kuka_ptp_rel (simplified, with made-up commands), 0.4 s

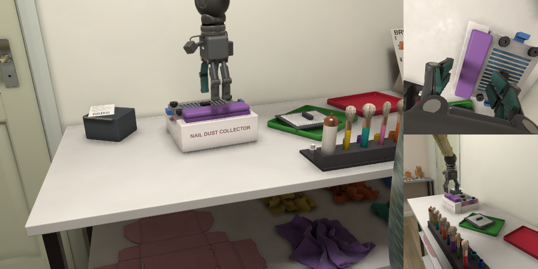R joints 147 -12 18 100 -1 -45 -55, 718 27 154, 0 0 -100, 97 -24 0, 80. Torso joints 529. Base. Camera -50 513 387, 81 -46 -37, -51 -86 -4

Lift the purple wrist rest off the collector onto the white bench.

PTP_REL {A1 -0.73, A2 -0.14, A3 -0.13, A4 0.04, A5 -0.13, A6 0.76, A7 0.07}
